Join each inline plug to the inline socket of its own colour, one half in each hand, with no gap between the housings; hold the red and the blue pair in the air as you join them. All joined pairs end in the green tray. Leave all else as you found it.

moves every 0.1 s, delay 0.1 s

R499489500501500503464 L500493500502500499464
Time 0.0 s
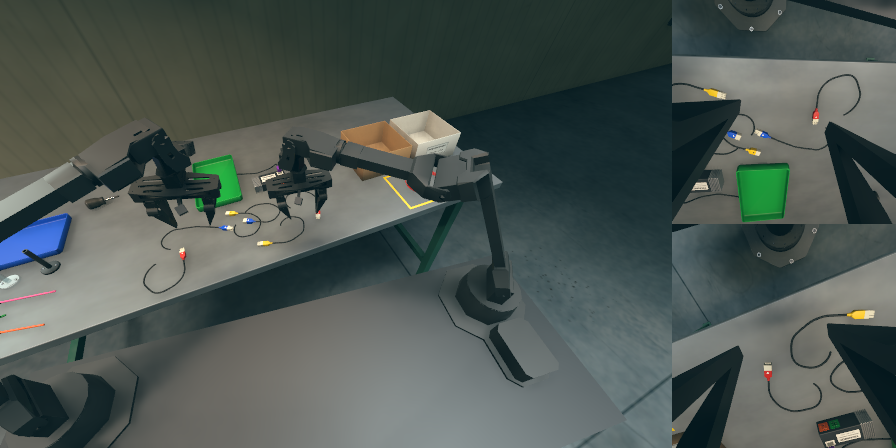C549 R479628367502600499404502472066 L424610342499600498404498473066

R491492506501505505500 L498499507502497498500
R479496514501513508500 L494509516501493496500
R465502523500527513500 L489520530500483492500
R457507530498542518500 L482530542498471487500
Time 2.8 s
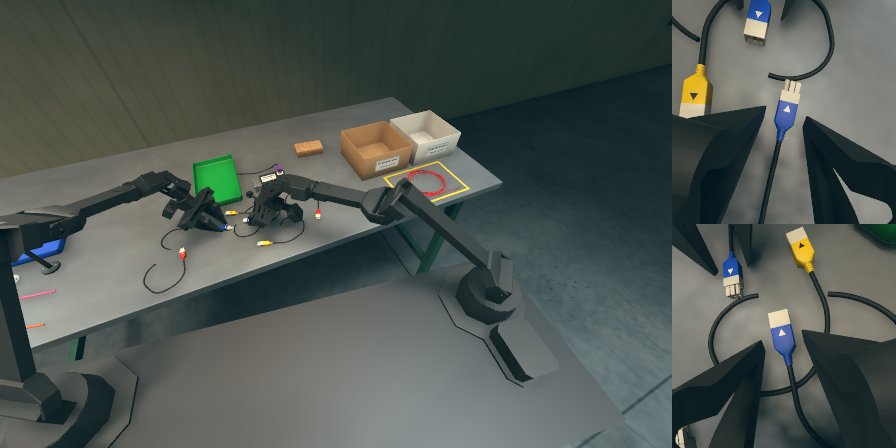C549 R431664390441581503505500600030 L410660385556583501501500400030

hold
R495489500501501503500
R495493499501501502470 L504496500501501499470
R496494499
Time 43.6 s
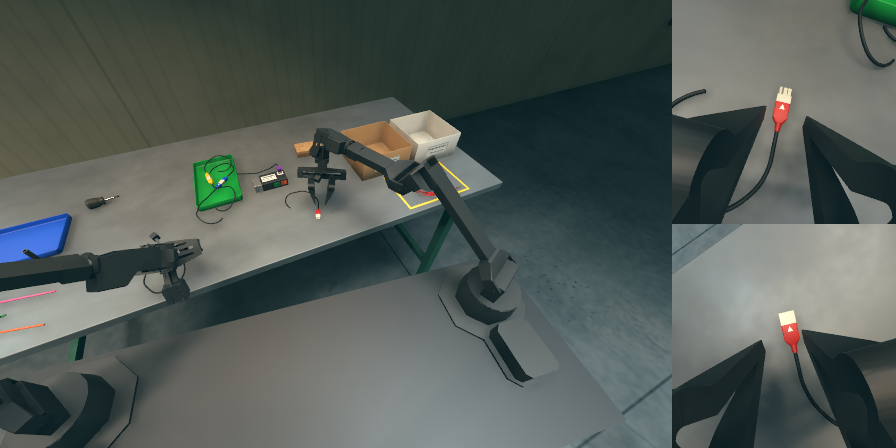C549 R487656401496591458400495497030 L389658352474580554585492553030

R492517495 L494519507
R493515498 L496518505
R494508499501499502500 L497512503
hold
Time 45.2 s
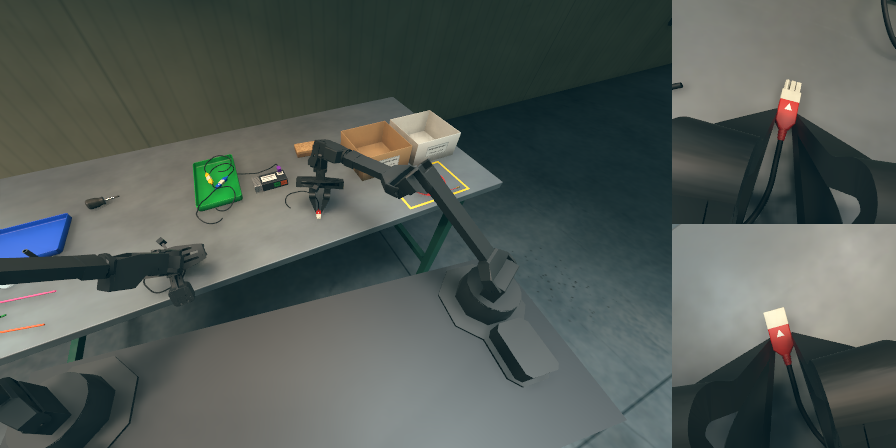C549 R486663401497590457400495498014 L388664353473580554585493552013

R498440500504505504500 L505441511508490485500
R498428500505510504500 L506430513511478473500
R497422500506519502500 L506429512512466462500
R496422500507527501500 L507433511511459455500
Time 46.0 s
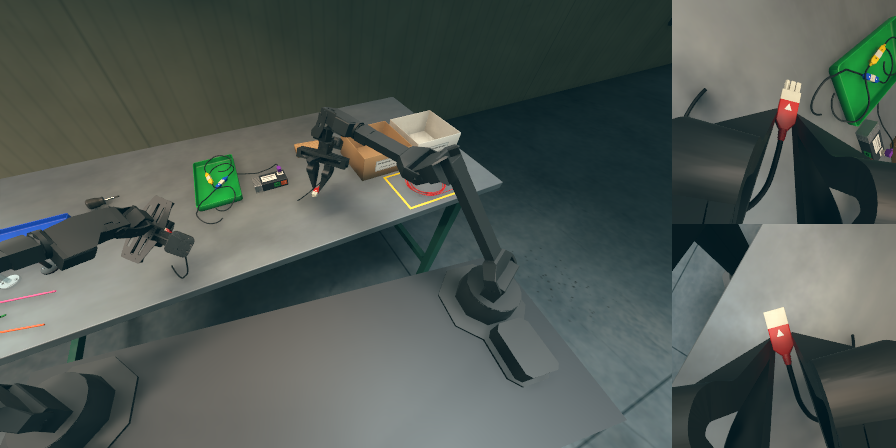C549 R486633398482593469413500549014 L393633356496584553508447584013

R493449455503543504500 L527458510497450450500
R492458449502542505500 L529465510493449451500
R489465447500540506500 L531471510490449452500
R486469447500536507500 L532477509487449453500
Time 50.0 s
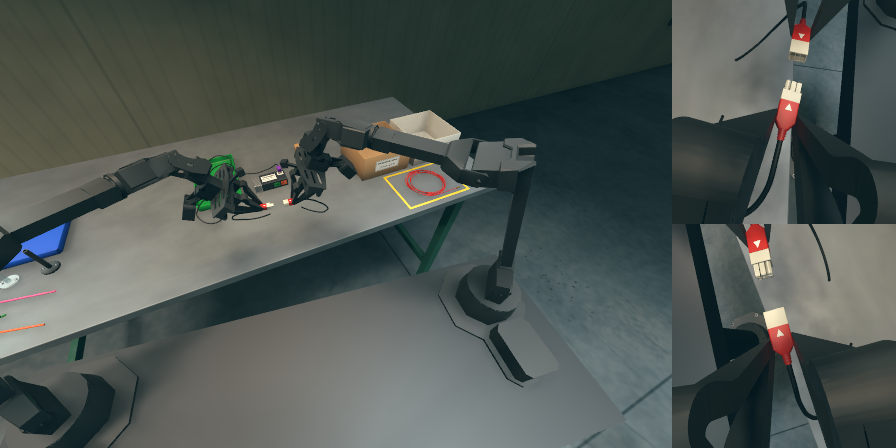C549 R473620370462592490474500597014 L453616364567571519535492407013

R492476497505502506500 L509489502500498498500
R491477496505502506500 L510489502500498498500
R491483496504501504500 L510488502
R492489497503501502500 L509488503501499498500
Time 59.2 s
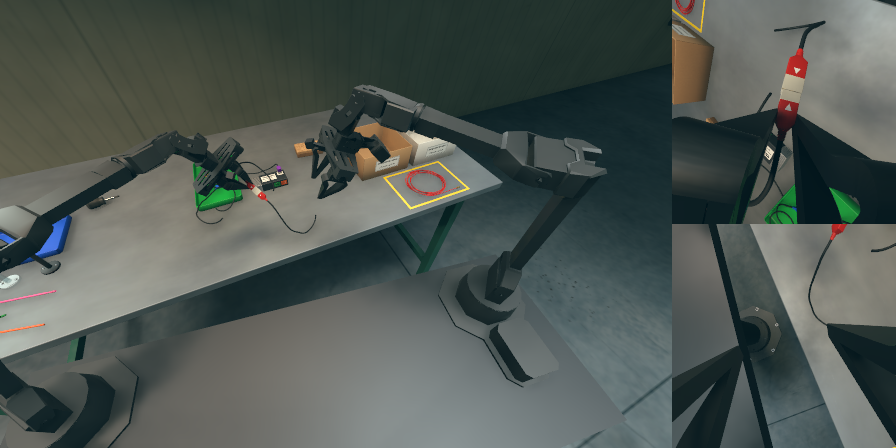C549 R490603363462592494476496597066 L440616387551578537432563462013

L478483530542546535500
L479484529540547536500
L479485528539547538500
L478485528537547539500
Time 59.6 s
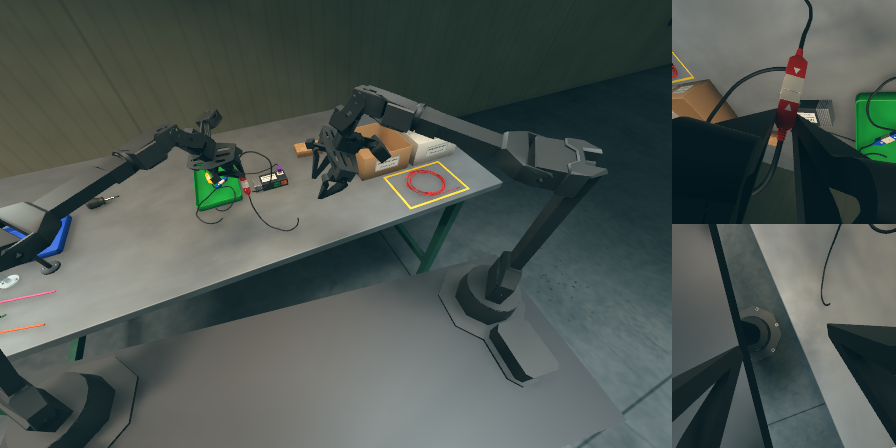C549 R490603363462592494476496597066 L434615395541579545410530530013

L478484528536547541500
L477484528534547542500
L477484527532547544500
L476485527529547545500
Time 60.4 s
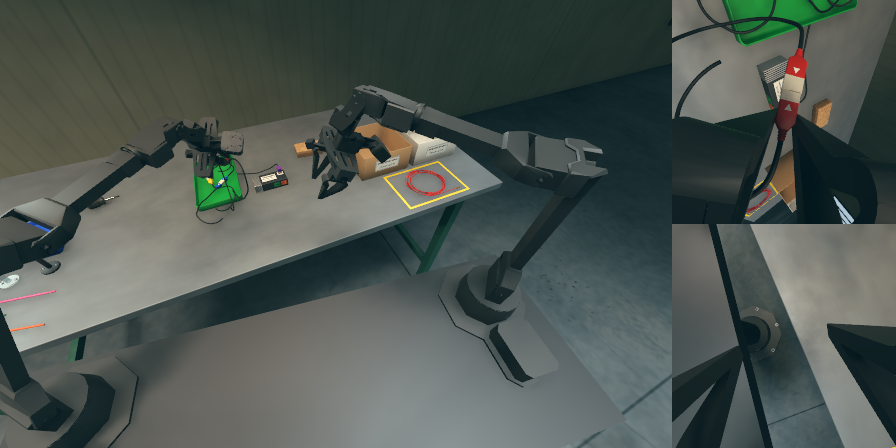C549 R490603363462592494476496597066 L420615409519578559513438578013

L471486530519544549500
L468485531517543549500
L467485532515541549500
L465484534513538547500
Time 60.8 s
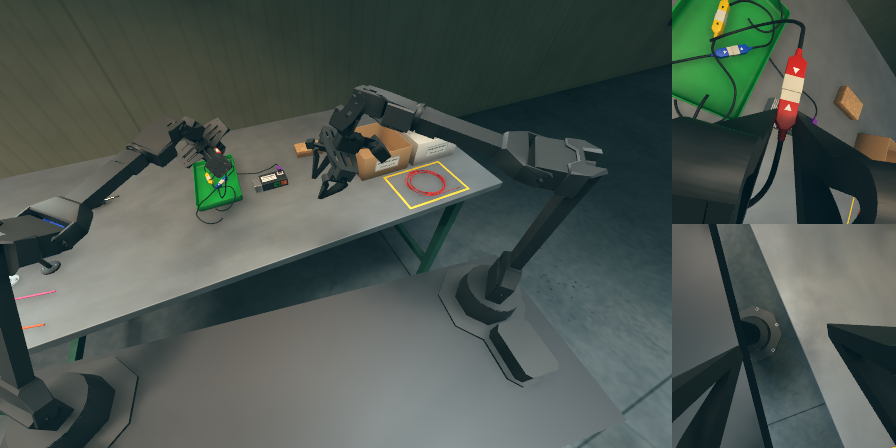C549 R490603363462592494476496597066 L411616418508576565578455543013

L465483535511534543500
L467482533509524531500
L472481528507514518500
L480482519
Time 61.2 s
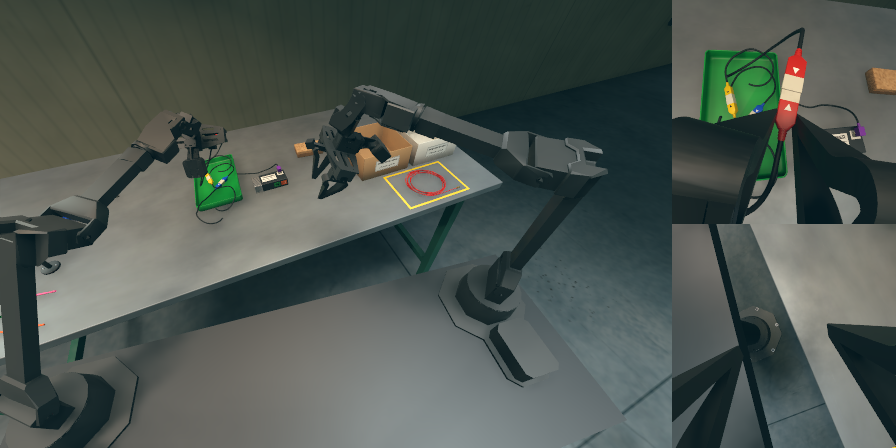C549 R490603363462592494476496597066 L402615428500573569599489511013

hold
hold
hold
hold
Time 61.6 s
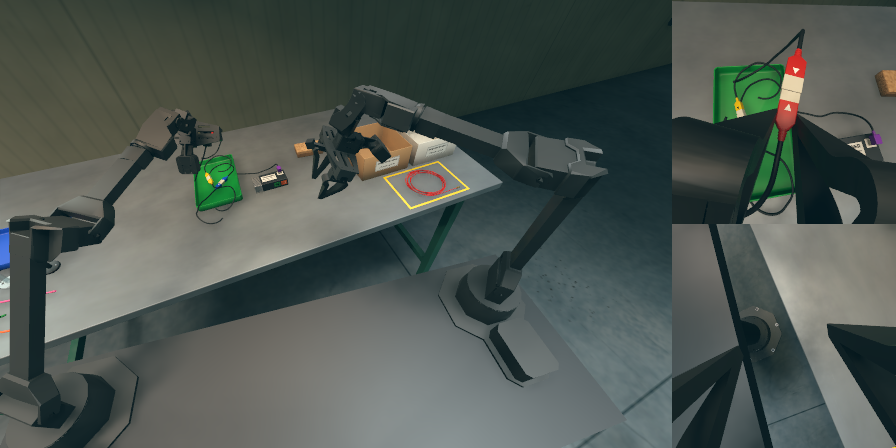C549 R490603363462592494476496597066 L399615430499572569599491510013

hold
hold
hold
hold
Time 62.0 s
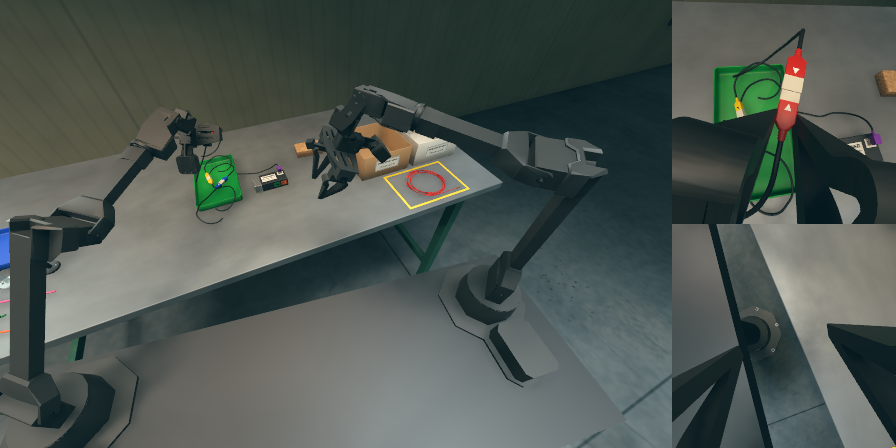C549 R490603363462592494476496597066 L399615430499572569599491510013

hold
hold
hold
hold
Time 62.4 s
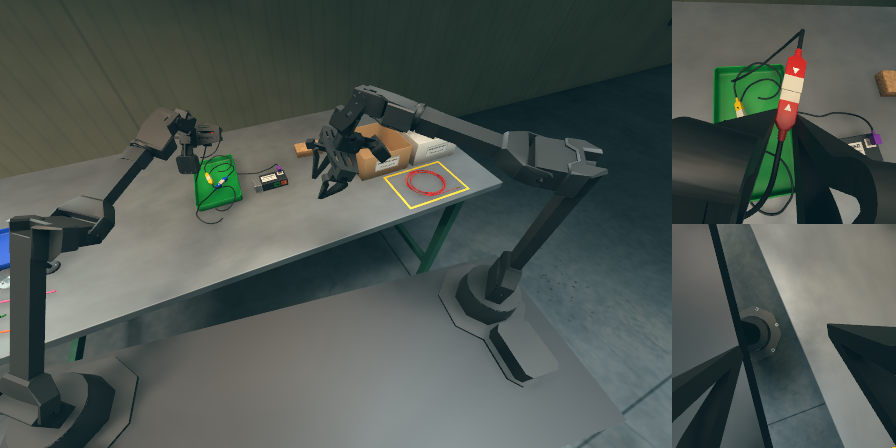C549 R490603363462592494476496597066 L399615430499572569599491510013

hold
hold
hold
hold
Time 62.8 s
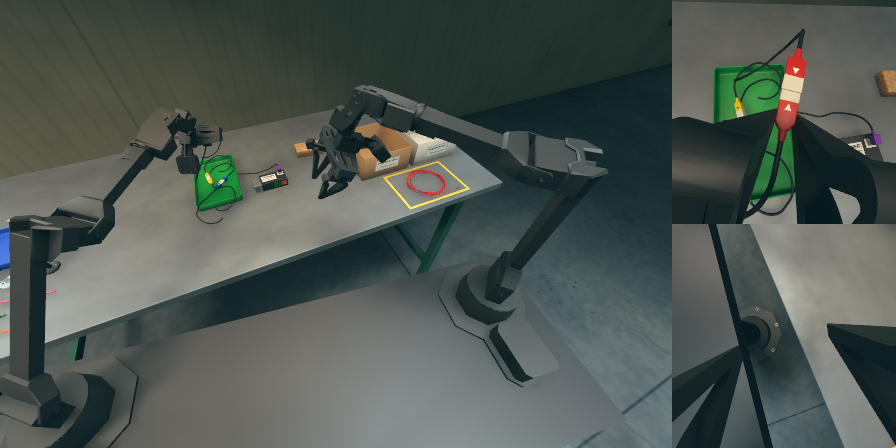C549 R490603363462592494476496597066 L399615430499572569599491510013

hold
hold
L503490493504500499500
L507499485505500499500
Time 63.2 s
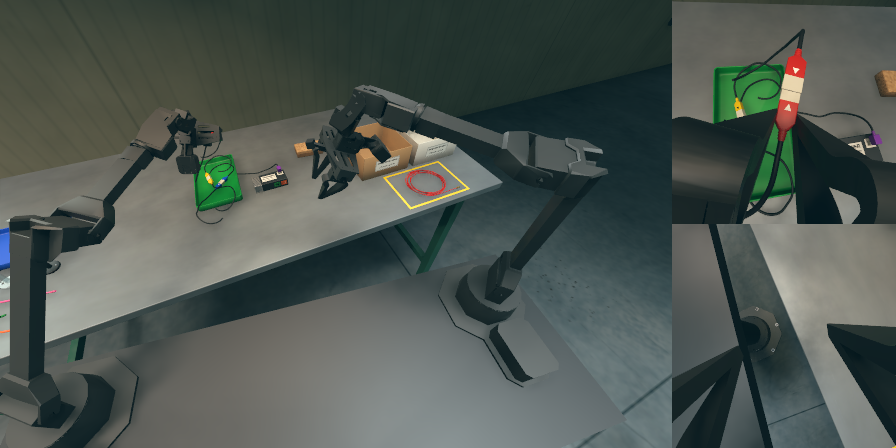C549 R490603363462592494476496597066 L399616430499573569599492510013

L509512479505499498500
L512518478505500498500
L508536485502501499500
L502550493499501499500
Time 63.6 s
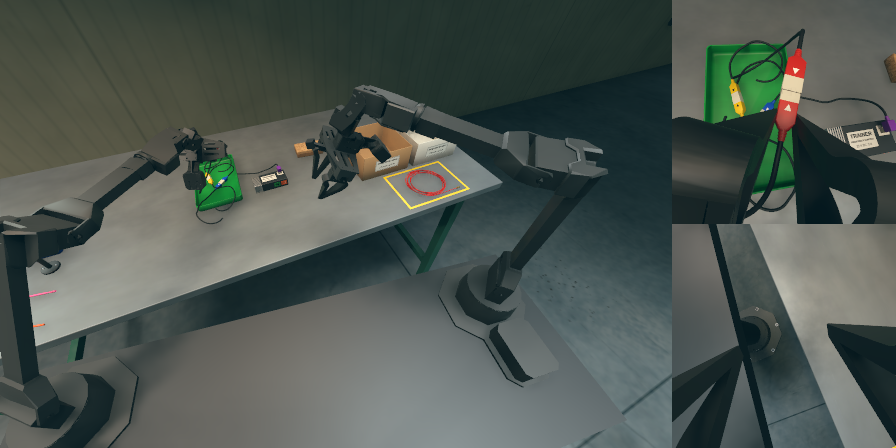C549 R490603363462592494476496597066 L402630424499573568599491511013

L497552499498501499500
L496556503498500499500
L494554504498500499500
L494545505
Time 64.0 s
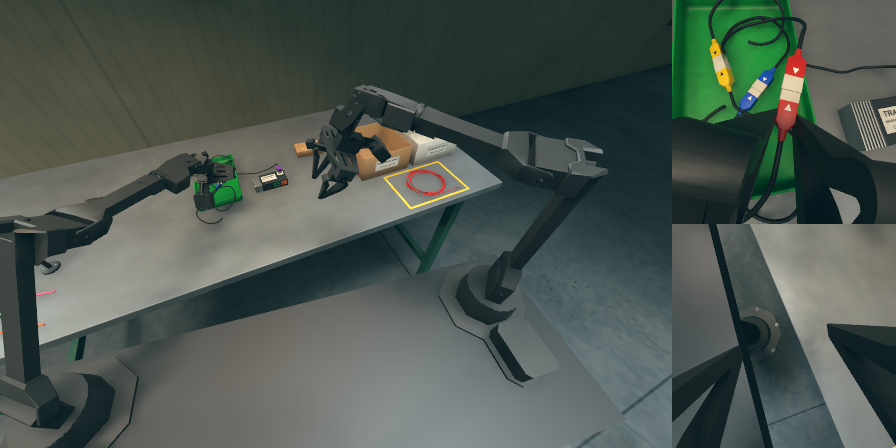C549 R490603363462592494476496597066 L402650424501576565599491510013

L495533504
L496523503501499499513
L496511503
hold
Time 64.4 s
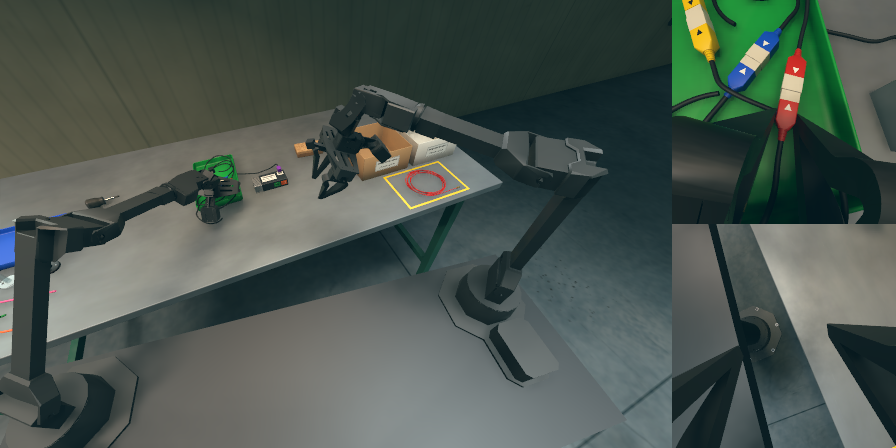C549 R490603363462592494476496597066 L401661424501577564599490510026

hold
L497493501
L499476499503500500500
L501455494
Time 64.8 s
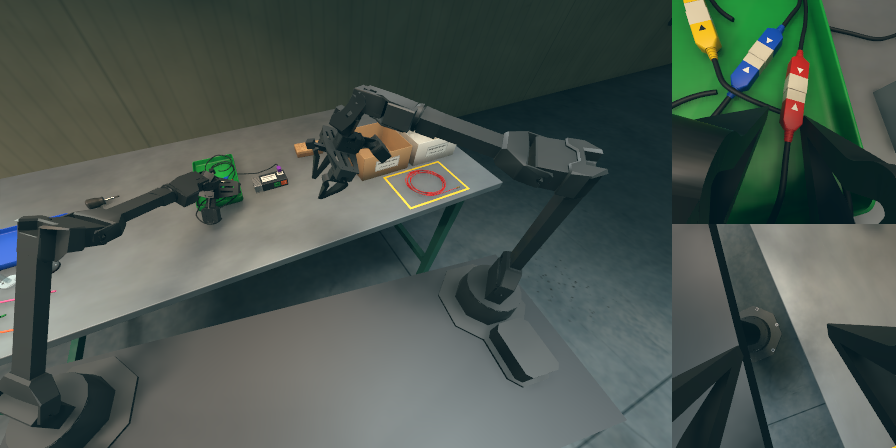C549 R490603363462592494476496597066 L401661424501576565599490510026

L502435487504501499500
L503416480505502499540
L503410472
L501415464
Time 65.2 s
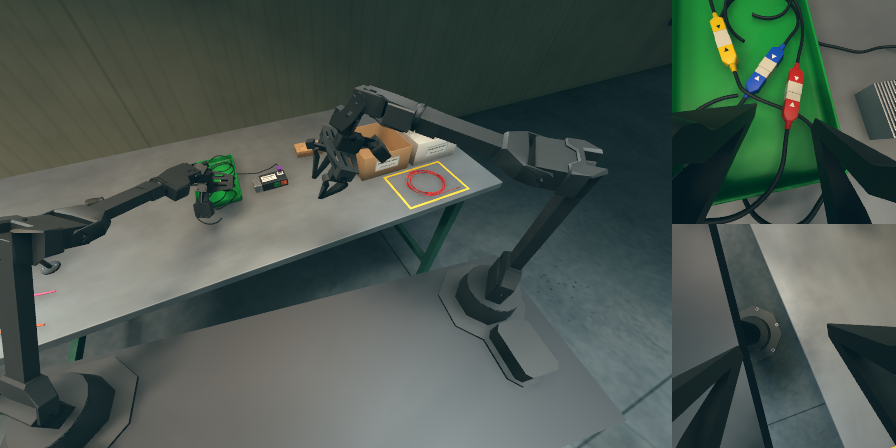C549 R490603363462592494476496597066 L401645418501576564599490510066

L499425460
L498435460
L498446466503501499500
L499457473
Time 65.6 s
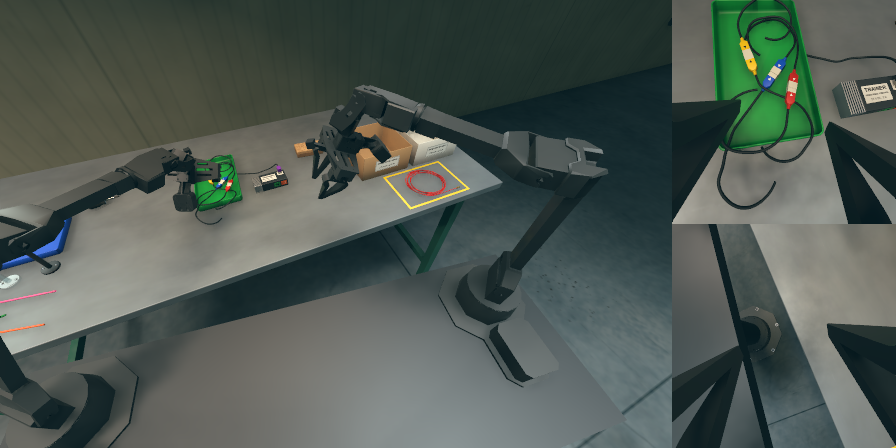C549 R490603363462592494476496597066 L399629407501576565599490509066

L500467482
hold
hold
hold
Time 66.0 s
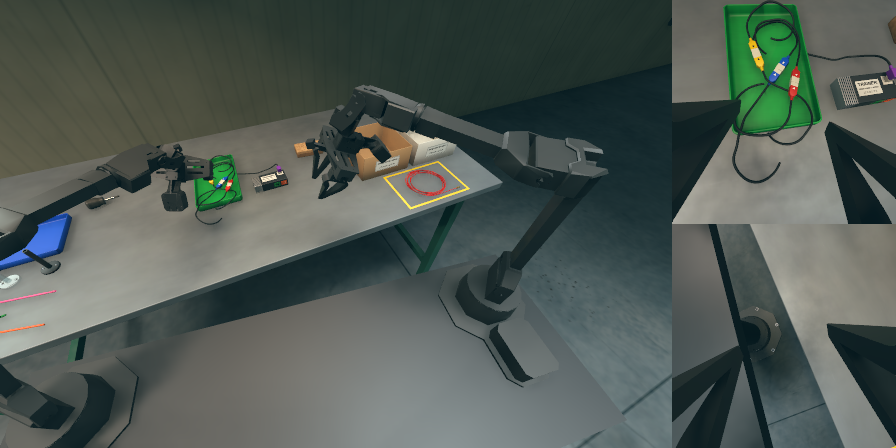C549 R490603363462592494476496597066 L399625403502577564599490510066

hold
hold
hold
hold
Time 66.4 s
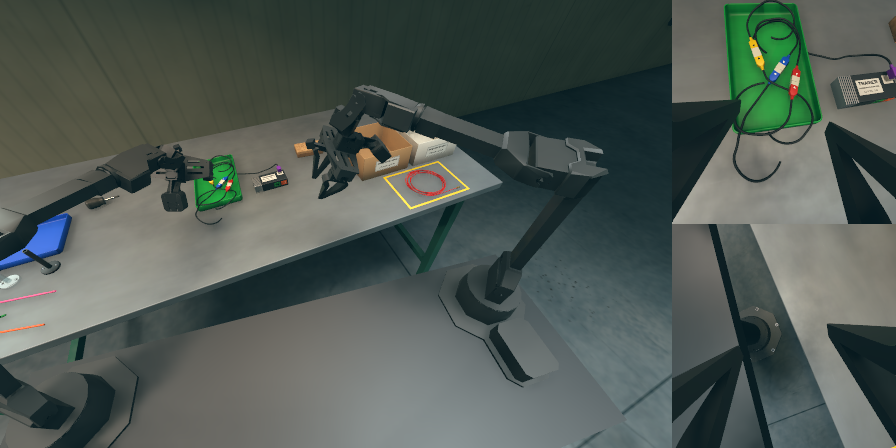C549 R490603363462592494476496597066 L399626403502577564599490510066

hold
hold
hold
hold
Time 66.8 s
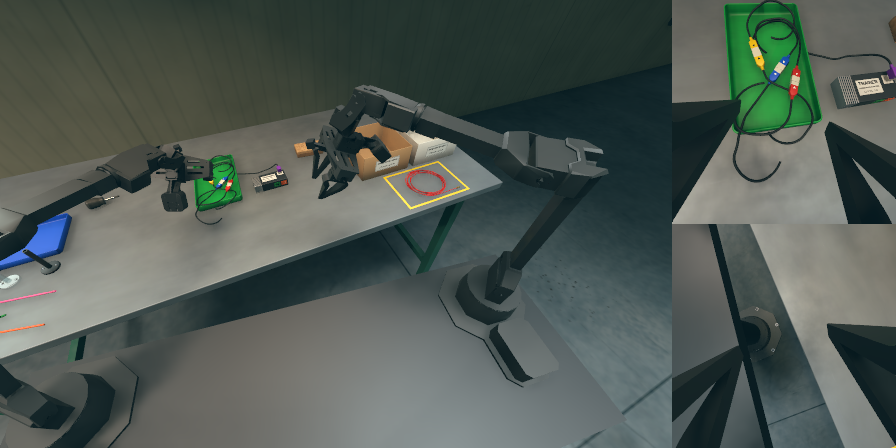C549 R490603363462592494476496597066 L399626403502577564599490510066

hold
hold
hold
hold
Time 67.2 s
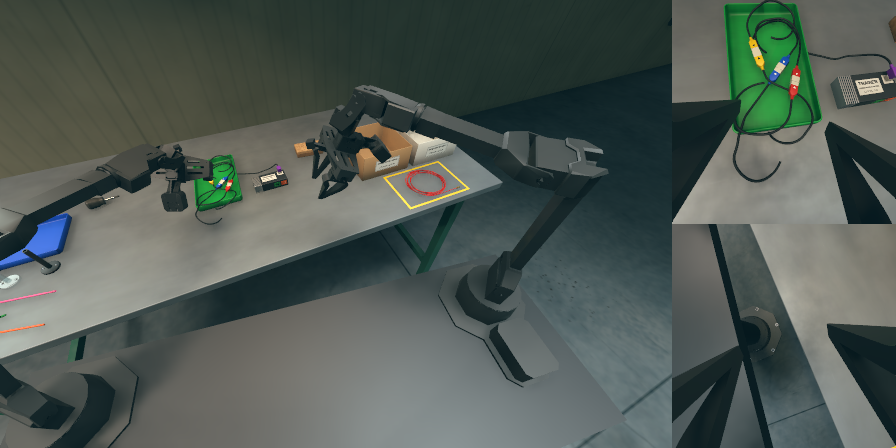C549 R490603363462592494476496597066 L399626402502577564599490510066

done
